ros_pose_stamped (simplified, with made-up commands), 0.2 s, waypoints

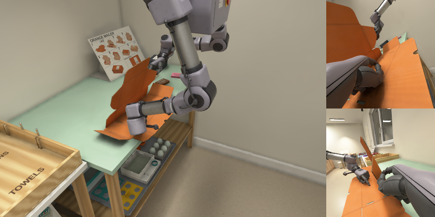R 273 -192 864, -46 56 -69, 64 74 18, 0, tips 33 78 94, 27 111 121, 5 41 64, -11 37 59, -27 36 54. L 239 59 722, 23 -40 -89, -46 76 -46, 0, tips 32 -80 91, 26 -109 122, 5 -40 64, -11 -38 59, -27 -36 54. Base. Camera -287 881 1430, 37 -76 -53, -90 -44 -1
right_pose: {position: {x: 0.2734, y: -0.1922, z: 0.8637}, orientation: {x: -0.287, y: -0.872, z: -0.213, w: 0.335}}
right_gripper: {position: 0.0000}
right_thumb: {thumb_x: 0.0327, thumb_y: 0.0779, thumb_z: 0.0941}
right_index: {index_x: 0.0265, index_y: 0.1106, index_z: 0.1214}
right_middle: {middle_x: 0.0050, middle_y: 0.0405, middle_z: 0.0641}
right_ring: {ring_x: -0.0112, ring_y: 0.0374, ring_z: 0.0587}
right_little: {little_x: -0.0268, little_y: 0.0359, little_z: 0.0541}
left_pose: {position: {x: 0.2393, y: 0.0592, z: 0.7223}, orientation: {x: -0.261, y: 0.936, z: -0.228, w: 0.057}}
left_gripper: {position: 0.0000}
left_thumb: {thumb_x: 0.0324, thumb_y: -0.0798, thumb_z: 0.0911}
left_index: {index_x: 0.0263, index_y: -0.1089, index_z: 0.1221}
left_middle: {middle_x: 0.0050, middle_y: -0.0402, middle_z: 0.0644}
left_ring: {ring_x: -0.0112, ring_y: -0.0375, ring_z: 0.0590}
left_little: {little_x: -0.0268, little_y: -0.0362, little_z: 0.0544}
base: {forward: 0.0000, left: 0.0000, turn_left: 0.000}

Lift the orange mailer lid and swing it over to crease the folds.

right_pose: {position: {x: 0.3353, y: -0.1972, z: 0.8668}, orientation: {x: -0.242, y: -0.883, z: -0.241, w: 0.321}}
right_thumb: {thumb_x: 0.0327, thumb_y: 0.0780, thumb_z: 0.0940}
right_index: {index_x: 0.0263, index_y: 0.1095, index_z: 0.1216}
right_middle: {middle_x: 0.0050, middle_y: 0.0398, middle_z: 0.0641}
right_ring: {ring_x: -0.0110, ring_y: 0.0375, ring_z: 0.0586}
right_little: {little_x: -0.0267, little_y: 0.0360, little_z: 0.0540}
left_pose: {position: {x: 0.2377, y: 0.0614, z: 0.7089}, orientation: {x: -0.259, y: 0.939, z: -0.216, w: 0.061}}
left_thumb: {thumb_x: 0.0314, thumb_y: -0.0585, thumb_z: 0.1101}
left_index: {index_x: 0.0263, index_y: -0.1037, index_z: 0.1230}
left_middle: {middle_x: 0.0050, middle_y: -0.0402, middle_z: 0.0643}
left_ring: {ring_x: -0.0115, ring_y: -0.0375, ring_z: 0.0589}
base: {forward: -0.0001, left: -0.0001, turn_left: 0.000}
